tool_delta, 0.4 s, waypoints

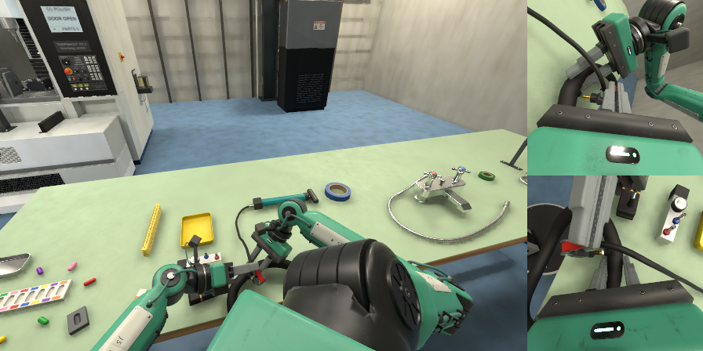R -27 602 425, -53 80 -29, -69 -20 70, 28. L -27 539 382, 88 25 40, 43 -75 -49, 3. Camera 640, 0 54 84, 100 0 0

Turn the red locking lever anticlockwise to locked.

R501500499501501498491 L499500500499500499515
